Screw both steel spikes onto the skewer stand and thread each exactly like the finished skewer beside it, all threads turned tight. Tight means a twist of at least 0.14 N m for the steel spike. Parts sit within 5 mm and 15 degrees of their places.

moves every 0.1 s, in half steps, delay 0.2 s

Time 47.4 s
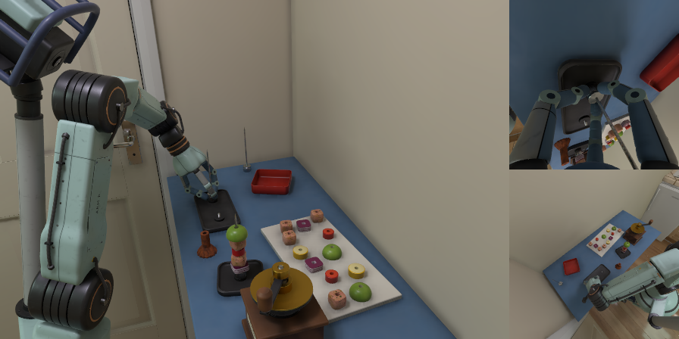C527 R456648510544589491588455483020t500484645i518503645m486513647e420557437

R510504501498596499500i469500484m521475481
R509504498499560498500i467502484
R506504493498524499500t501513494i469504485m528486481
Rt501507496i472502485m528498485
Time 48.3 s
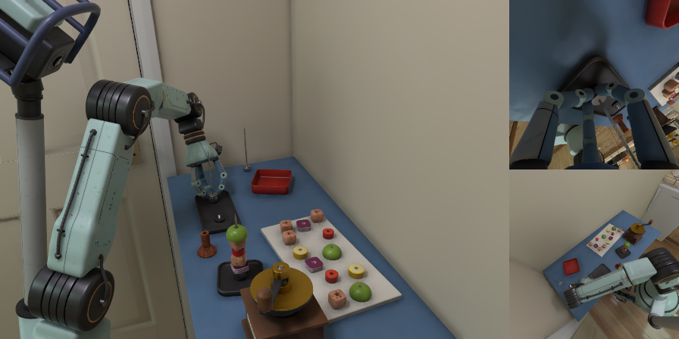C527 R457649511524589461546454424012t500491643i515502644m483497644e424566454

Rt500497500i503502500m497502500
Rt500494500i504504500m494504500
R501502496t500489502i506508502m494511502
Rt500486503i507509503m494512503
Rt500491503i503507502m499510502
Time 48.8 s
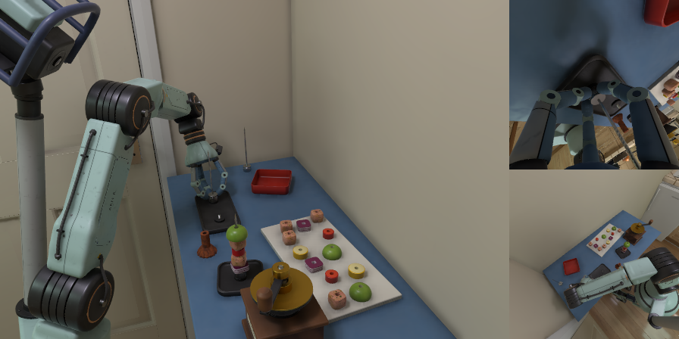C527 R457649510524589461546454424021t500485643i519504644m479499644e424566454

Ri500504501m501506501
Rt500496502
R498500501t500495502
Rt500494502
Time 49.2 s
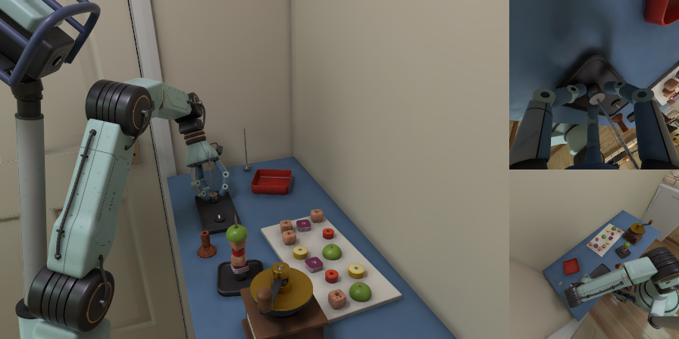C527 R457649510524589461546454424033t500478645i522513646m478512646e425565454

Rt500493502m500501500
Rt500493502
Rt500493503
R499498502t500493503
R499480504t500492503
R496454507
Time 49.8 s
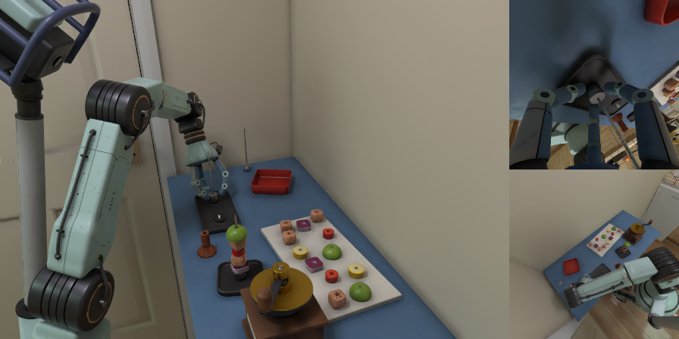C527 R457648510524589461546454424034t500477646i522513646m478513646e424565454

R493420510t500501500
R490394514502500501500t500504498
R489382518t500505498
R492382521501496502500t500508499i496498500m503498500
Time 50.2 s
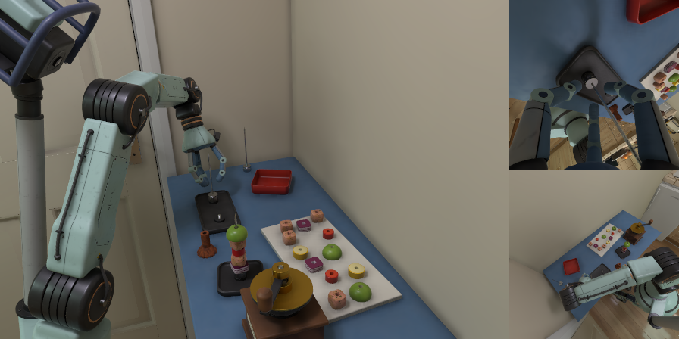C527 R456636512524589461546454424038t500471648i522513646m478513646e423565453

R502404530502480509500t500505500
R514426539506462516500t500505500i496498500m503498500
R523456542513446520500t500502500i498499500
R528480541519436520500t500506498i493496497m506496498
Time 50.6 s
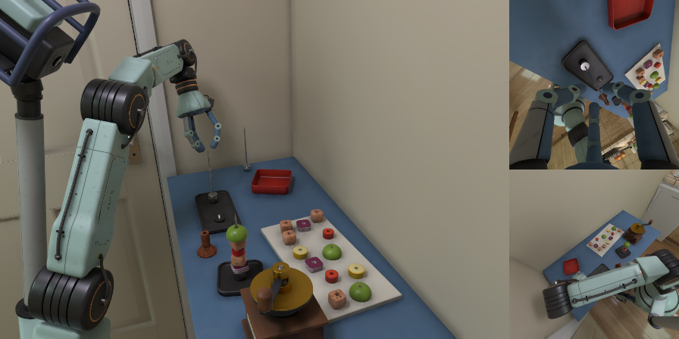C527 R455613518523591466556459428029t500478647i519511646m480511646e422565454

R526490539523430515500t500501500i500499500m500501500
R525494536524428511500i500500501m501500501
R526494534525428507500t500498501
R526494532524428503500
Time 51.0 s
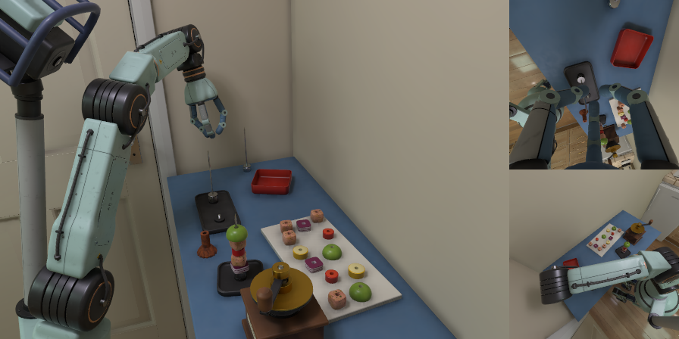C527 R461608527521597490588476459021t500482646i516509646m483510646e423564453

R524496532520428497500t500499500
R522496533517428492500
R523496536512428489500
R525496536506426485500
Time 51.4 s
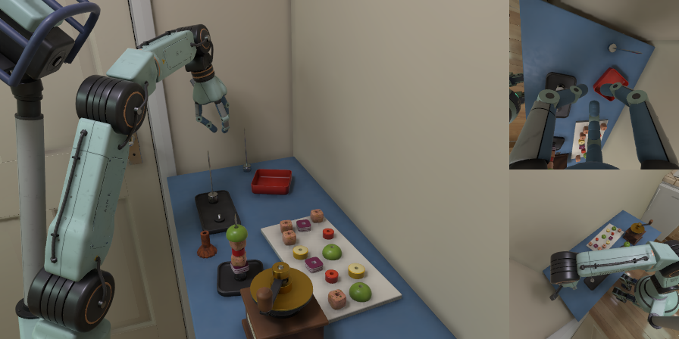C527 R466607535519597516598480507023t500480647i517510647m483510647e424561445

R525498536501428482500
R524498538498428479500
R528500541498428479500
R531500544501428482500
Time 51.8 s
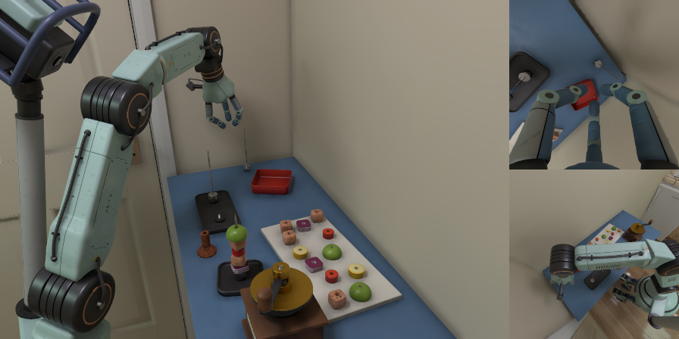C527 R471606543517594529577469556024t500480647i517510647m483510647e426562446

R532502549506428485500
R532508547510434488500
R525518536507452490500
R514522523505470491500
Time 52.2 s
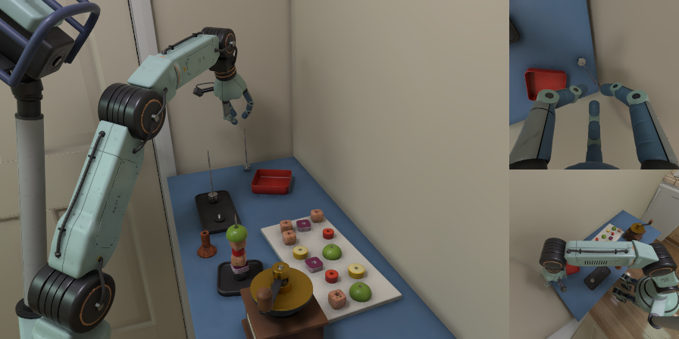C527 R478607554511592538534460585024t500480647i517510647m483510647e431567453

R505514510
hold
hold
R500502500
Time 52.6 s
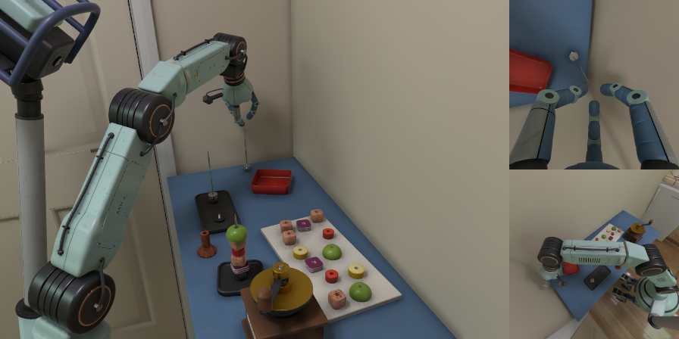C527 R481610558508590543516457589024t500480647i517510647m483510647e434571457

R501518502
R503540503
R502568501500498500500
R501588496
R499596496
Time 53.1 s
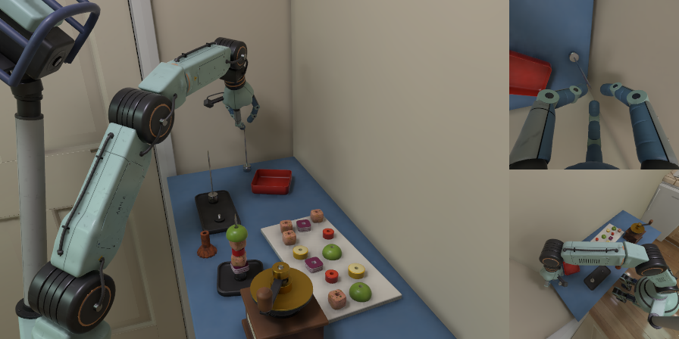C527 R481614558508590543516457589024t500480647i517510647m483510647e434571456

R501592496
R500574500
R501556502
R501544504
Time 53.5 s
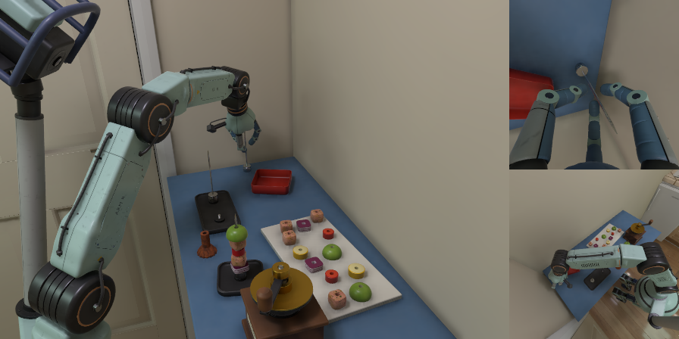C527 R481634558507590543515456589024t500480647i517510647m483510647e435570455

R500534506
R501518504
hold
R500500500
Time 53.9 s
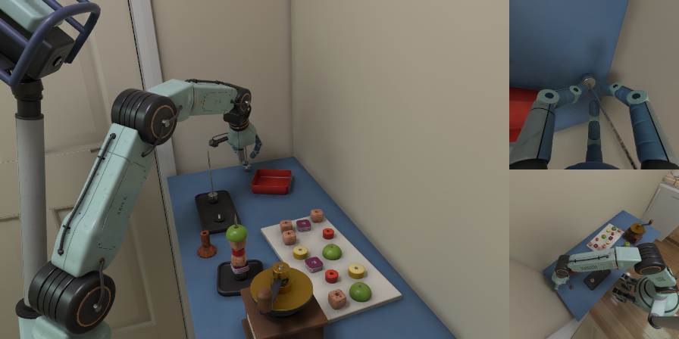C527 R481644558507590543515457589024t500480647i517510647m483510647e436572457

Rt500505500i495497500m505497500
hold
Rt500505500i495497500m505497500
Rt500505500i495497500m505497500
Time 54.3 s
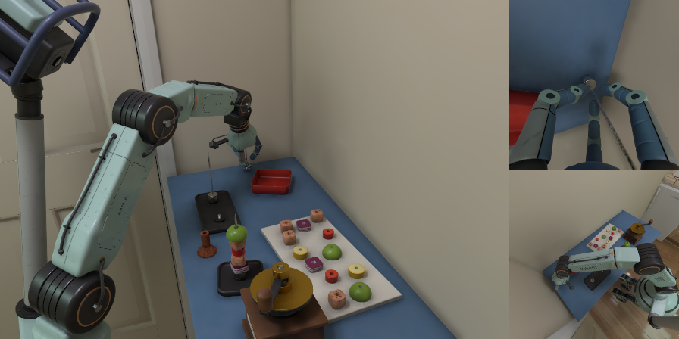C527 R481645559507590543515456589019t500483647i515509647m485509647e436572457

Rt500505500i495497500m505497500
Rt500505500i495497499m505497499
Rt500505500i494497499m505497499
Rt500501499i498499499m502499499
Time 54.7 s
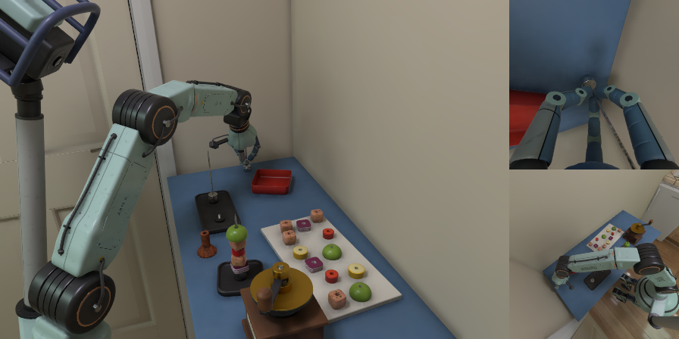C527 R481645559507590543515456589006t500489647i509505647m491505647e436572457

Rt500503498i494496497m505497497
Rt500504497i493495495m506496496
hold
Ri494497496
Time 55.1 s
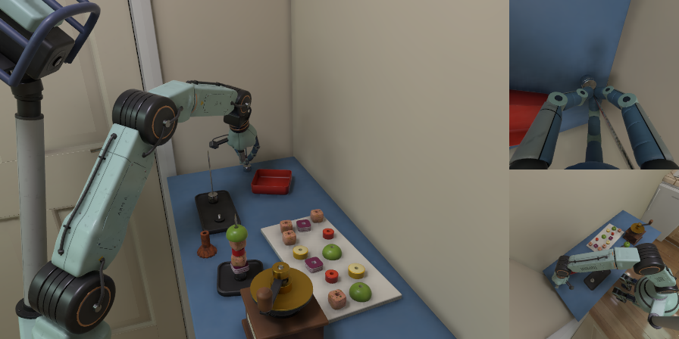C527 R481645559507590543515457589002t500490646i507504647m493504646e436572457

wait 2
R499480496500498500500m505498497
R496460484500490500500
R489456451500466500500
R484462416500440500500i495496497
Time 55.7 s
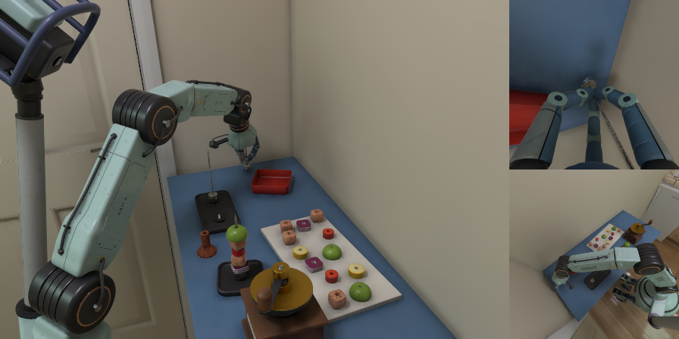C527 R481644558507590543515457589001t500491646i507504646m493504646e436571456

R484468402500422500500
R484476404498414499500t500504498i494496496m506497497
R483482412498412501500i493496496
R484484416498410501500
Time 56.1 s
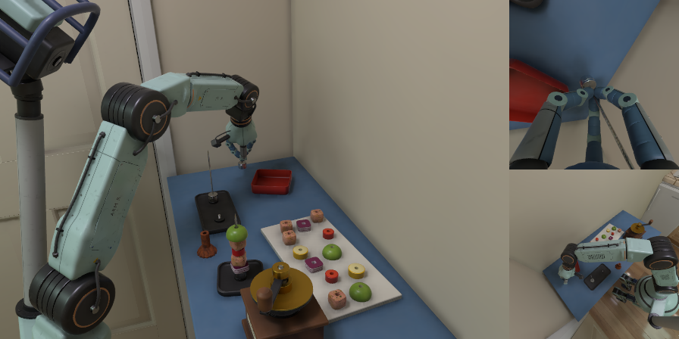C527 R478635543491590543480456588001t500491646i507504646m493504646e434565446

R485486421498410499500
R483486422498412499500
R483486420498412499500
R484486418498410499500
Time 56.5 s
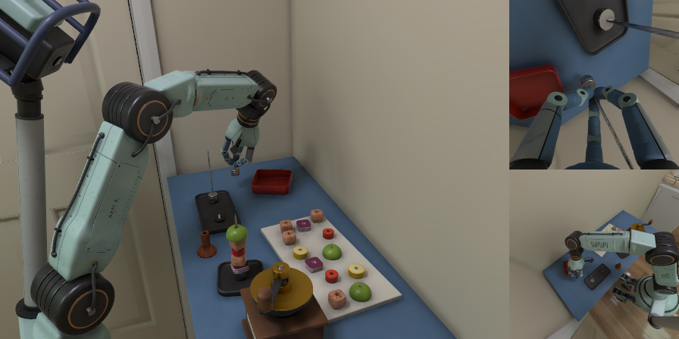C527 R474632525467590528430457557001t500491646i507504646m493504646e437565443

R480488415498410499500
R480488411498412499500
R478490402498416499500
R476498402496426499500
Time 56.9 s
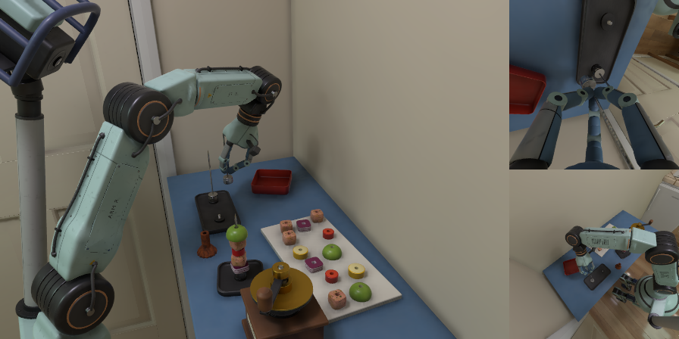C527 R469629507458591502409458502001t500491646i507504646m493504646e436564442

R483514429496450501500
R491528464498476501500
R499524489498492499500
hold
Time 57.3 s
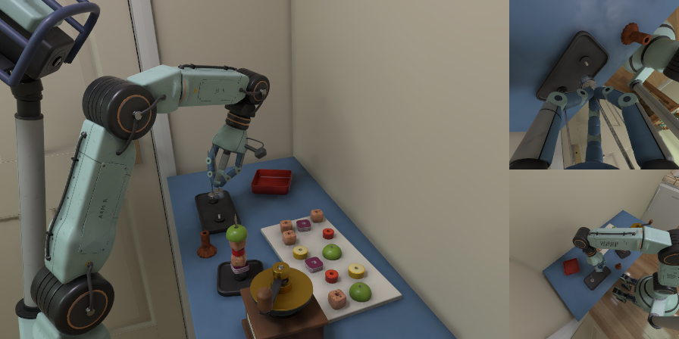C527 R465628487463591481420458458001t500491646i507504646m493504646e431560436

hold
hold
R501512496
R500524492
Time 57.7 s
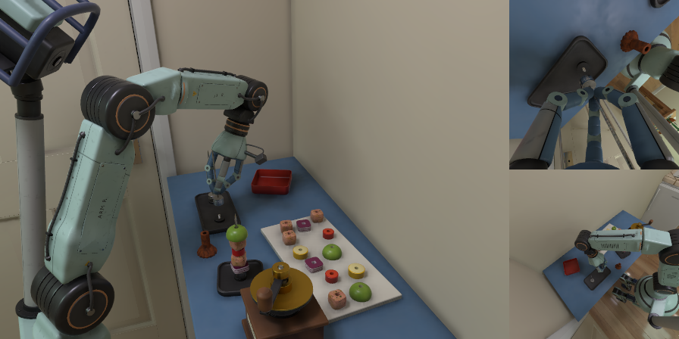C527 R465631486464591479421458455001t500491646i507504646m493504646e430559435

R500528492
R500524494
R499520496
R500516500
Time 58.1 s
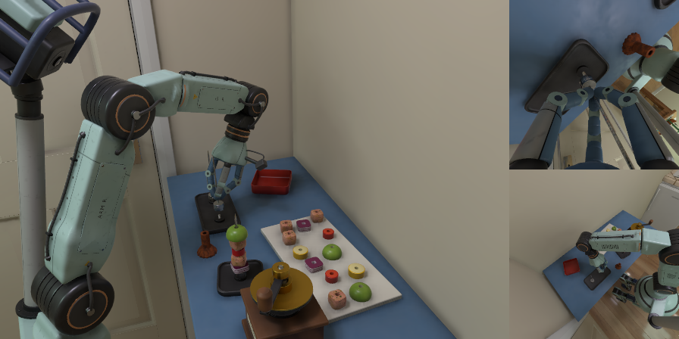C527 R465636485464591479421458455001t500491646i507504646m493504646e431559435

R500516500
R500514500
R500510500
hold
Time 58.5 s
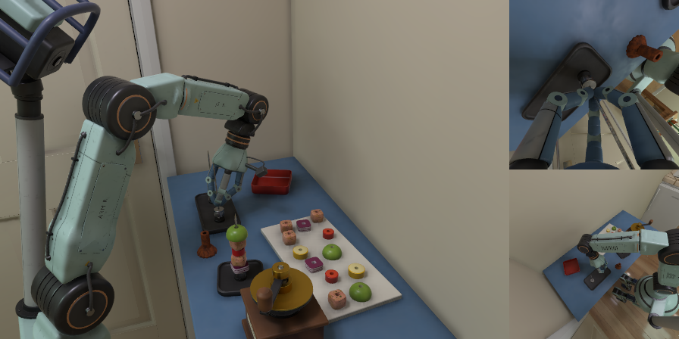C527 R464640484464591479421458455001t500491646i507504646m493504646e431560435

hold
Rt500503498i495497497m504497497
Rt500501499i498499499m502499499
Rt500499500i501501500m499501500
Rt500497500i503502500m497502500
Rt500495500i504502500m496503500
Rt500484501i514508500m486508500
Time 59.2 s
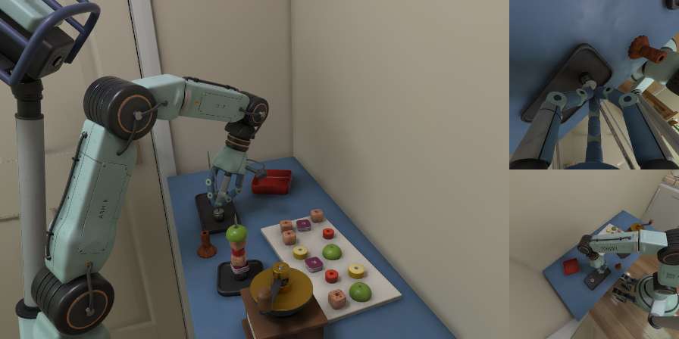C527 R465641484464591479421458455003t500490646i508505647m492505646e431560436

Rt500487501i512507500
hold
hold
hold
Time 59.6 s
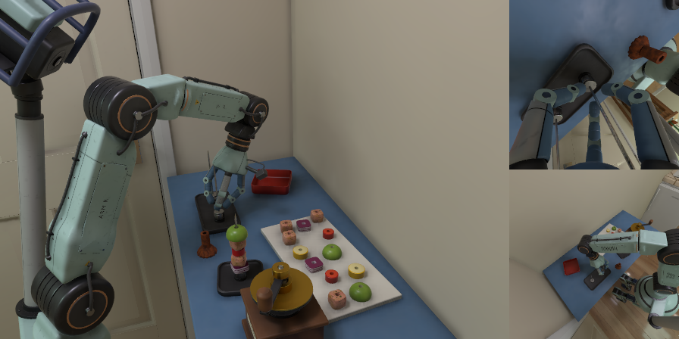C527 R465641484464591479421458455030t500476647i520512646m481512646e431560436

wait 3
R500502500
hold
hold
R500502500
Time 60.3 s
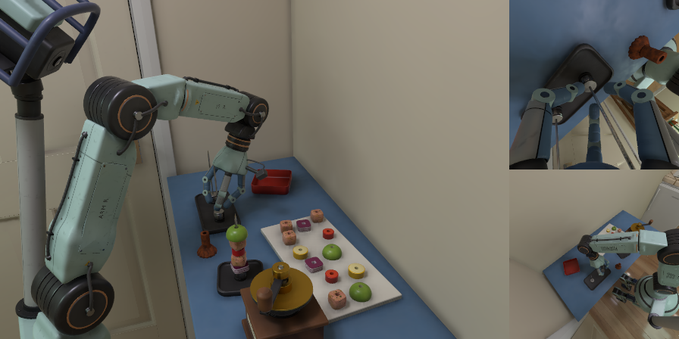C527 R465641484464591479421458455035t500475647i522513647m478513646e431560436

R500506500499500502500
R500512500499500504500
R502520501499500504500
R502524501499500504500
R500520500
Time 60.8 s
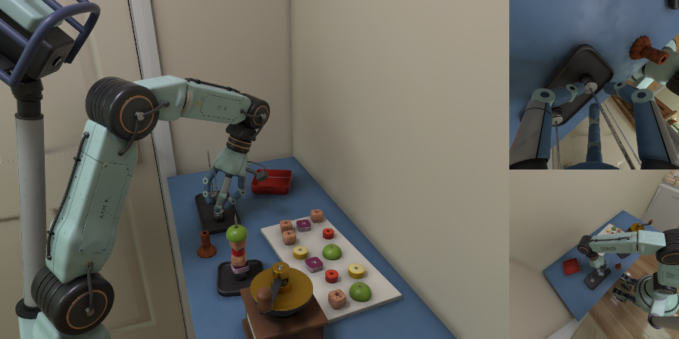C527 R465642484462590478422457456035t500475647i522513647m478513646e432560437

R500516500t500505500i496497500m503498500
hold
R500502500t500505500i496497500m503498500
Rt500500499i496498500m504498500
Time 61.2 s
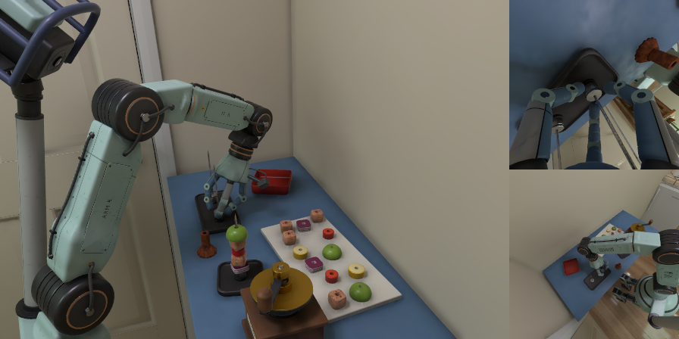C527 R465647484461589478423455456033t500476647i521512647m479513646e434562438

Rt500499500i495498500m503498500
Ri500500499m504498501
Rt500502499i497499498m501499499
Rt500507497i492496496m506496496
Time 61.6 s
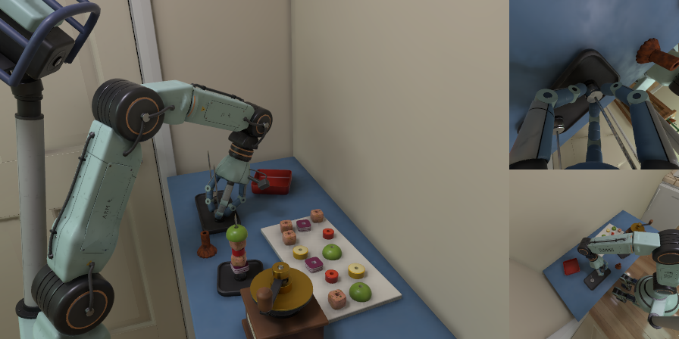C527 R465647484461589478422455456026t500478647i517510647m482510647e434562438

Rt500508496i489494495m508495495
Rt500507497
Rt500506498
R500500500i490495496
hold
R500502500
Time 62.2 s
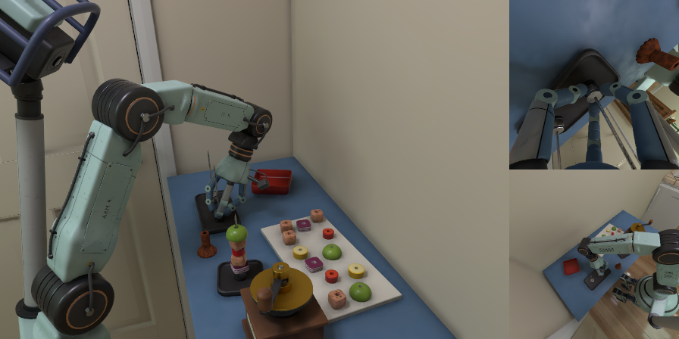C527 R465647484461589478422455456023t500480646i517509646m484510646e434562438

R500502500499508502500
R501502498499544502500
R502502494500584500500
R500502492500602500500t500507497i488493494m510495495
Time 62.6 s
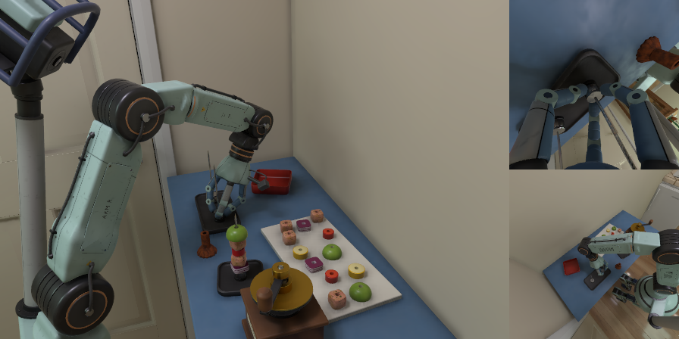C527 R465647484459589480420454461023t500480646i517509647m484510646e434562438

R500502494500606500500t500506498i489494495m509495496
R498502493500608500500
R498502493500606500500
R495500495499606502500t500507497i488494494m510494495
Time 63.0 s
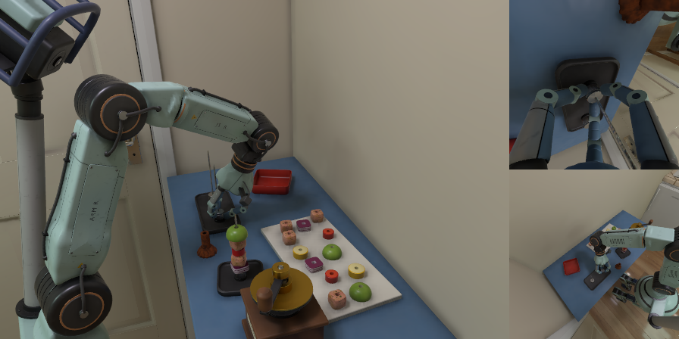C527 R465648484457589514415455527023t500480646i517509647m484510646e429557429

R495500496499606502500t500507497i486493493m511494494
R492502498500606500500i488493494m510495495
R492500500500604500500t500505498i489494495m508495496
R494500500500594500500t500506498i488494494m510495496
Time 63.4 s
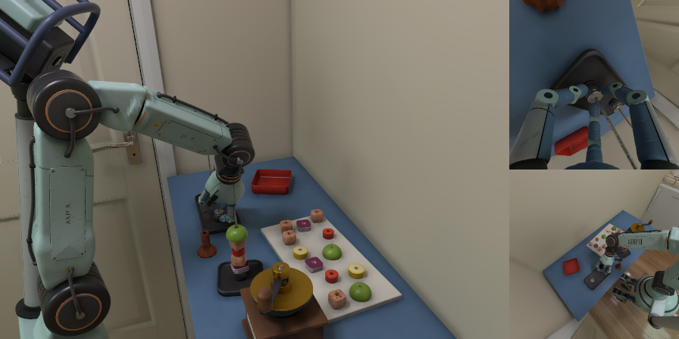C527 R464648483480589541461454580023t500481646i517509647m484510645e414552418

R494502500500584500500t500508497i486493493m511494495
R496502501499576502500t500505498i490495495m508496497
R495502503499568502500t500506498i489494495m509495496
R497502503500562500500i487493494m511494495
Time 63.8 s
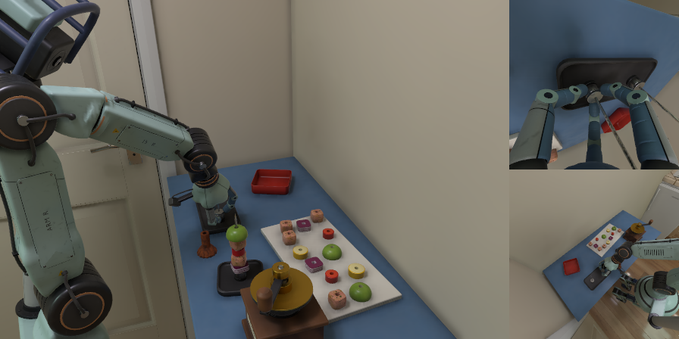C527 R464648483510589544519455587023t500481646i517509646m484510646e400550407

R497502503500558500500t500508497i486492493m512493494
R497502503499558502500
R497502503499562502500
R499502504500564500500m513494494
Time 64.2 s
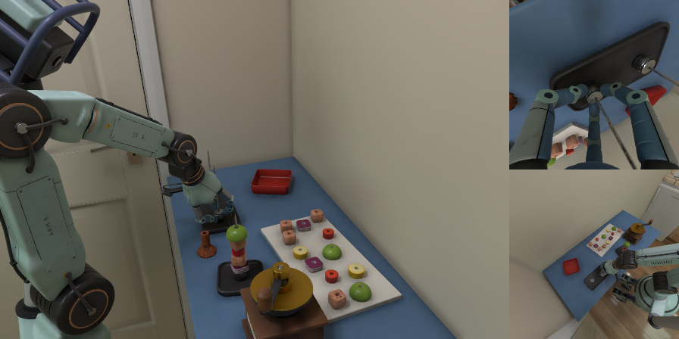C527 R463648483528589535555455570022t500481646i516509646m484510646e400551400

R499502504501564498500
R498502506500578500500
R500502506500592500500
R502502507498602499500
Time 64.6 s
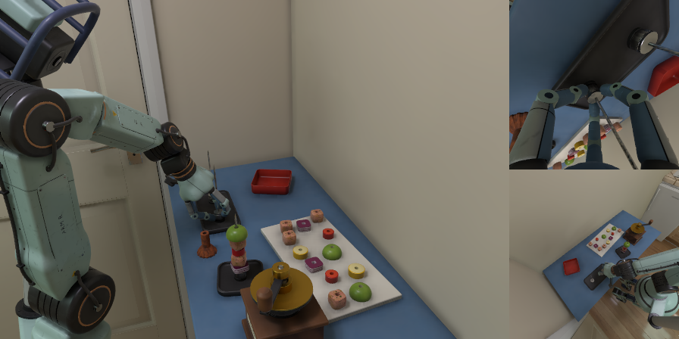C527 R463648484541589519581455537022t500481646i516510646m484510646e407551400

R502502507498604499500
R503502505498572499500
hold
hold
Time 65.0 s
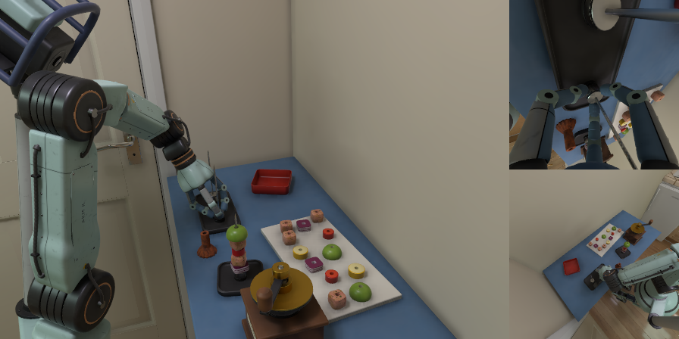C527 R463648484543589487586455474022t500481646i516509646m484510646e415552416

Rt500506498i488494494m511495495
Rt500503499i495497498m505498498
Rt500499500i501500500m499500500
R502500501t500497500i502501500m498501500
R502500501500502500500t500496500i503502500m497502500
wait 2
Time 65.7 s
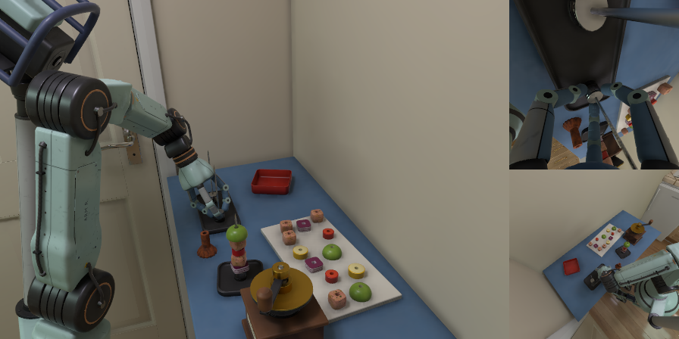C527 R463647484542589484584455470026t500479646i518510647m482511646e417552419

Ri502501500m498501500
Rt500499500i502501500
hold
R500500500500496500500t500499501
R499500498500464500500
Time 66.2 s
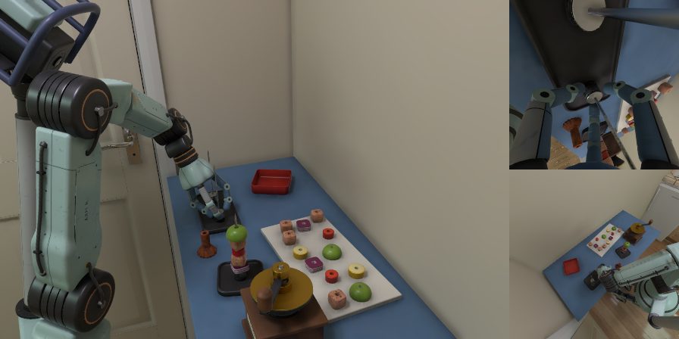C527 R464648484542589484584455469033t500476646i521512647m479513646e417552419

R500498494500422500500
R499498489500400500500
R501498490500398500500
R502500494500410500500
